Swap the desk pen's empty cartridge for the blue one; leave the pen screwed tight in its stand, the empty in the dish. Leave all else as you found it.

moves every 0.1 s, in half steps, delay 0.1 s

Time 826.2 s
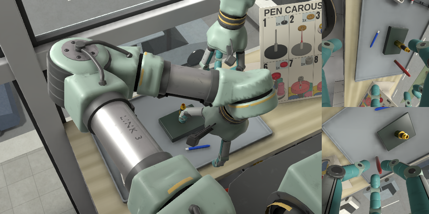C551 R530661414489599494417493555022t500481647i516510647m483509647e607595414 L522667373484593533410473534121t500568647i560466647m441466647e464597350

R503498499490500518500 L491528516487532505500t500495500i490505500m510506500
L489532517485538505500t500494500i490506500m510506500
L486536518483544504500t500493500i490506500m510506500
L483540519481548503500t500492500i490506499m510506498
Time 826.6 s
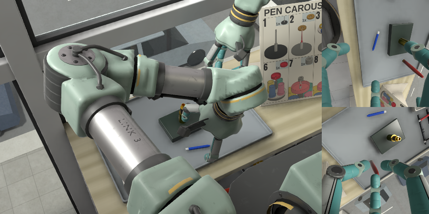C551 R530661414475596487418487556022t500481647i516510647m483509647e614600414 L521672376487595527420474553098t500561647i548472647m453473647e462599349

L485542522481550503500t500491500i490506495m510506494
L486544524483552504500t500491500i490506491m510506490
L487544521484552502500t500491500i488507487m511506488
L490542518485550500500t500489495i490506490m510505491
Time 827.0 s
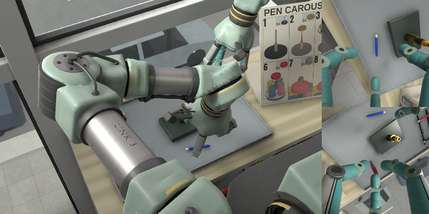C551 R530661414476596487418487556022t500481647i516510647m483509647e614601414 L518681380492598519442480579071t500551647i535480642m466481641e460601347

L493538512486544498500t500488491i491505494m509505495
L494534508490540498500t500488488i491505498m509505498
L496528505492534499500t500488490i495503500m505503500
L497524501494526500500t500490494i496502500m504503500
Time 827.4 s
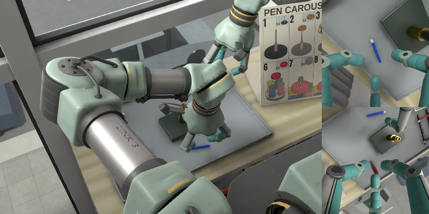C551 R530661414475596487418487556022t500481647i516510647m483509647e614600414 L517689383497599511468489594044t500537639i523487633m477487633e460604347

L499516497494520500500t500492497i496502500m504502500
L499510497496512498500t500494499i496502500
L501504498498508499500t500495500
Lt500495500
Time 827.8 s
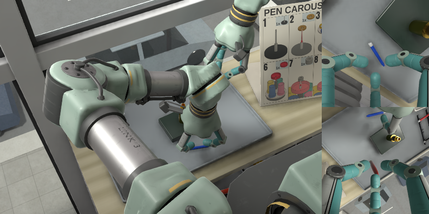C551 R530661414476596487418487556022t500481647i516510647m483509647e614600414 L516693383499600507482493598029t500526632i518490633m482490633e461606348

Lt500497500i499501499m502501499
Lt500496498i495503497m505503497
Lt500500499i499501499m501501499
L499498497t500497499i495502498m504503498
